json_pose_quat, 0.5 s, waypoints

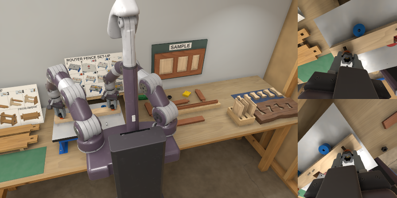R 492 34 219, 0 -1 -100, -47 -88 1, 36. L 494 374 219, 0 0 -100, -53 -85 0, 36. Base. Camera -717 124 1173, 77 -22 -60, -27 -96 1
{"right": {"position": [0.492, 0.034, 0.219], "rotation": [0.004, 0.970, -0.245, 0.003], "gripper": 0.036}, "left": {"position": [0.494, 0.374, 0.219], "rotation": [0.002, 0.961, -0.277, 0.000], "gripper": 0.036}, "base": [0.000, 0.000, 0.000]}

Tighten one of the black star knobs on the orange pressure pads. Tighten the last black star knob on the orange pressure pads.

{"right": {"position": [0.491, 0.035, 0.220], "rotation": [-0.004, 0.772, -0.635, -0.003], "gripper": 0.026}, "left": {"position": [0.492, 0.375, 0.220], "rotation": [-0.003, 0.751, -0.661, -0.001], "gripper": 0.026}, "base": [0.000, 0.001, 0.000]}
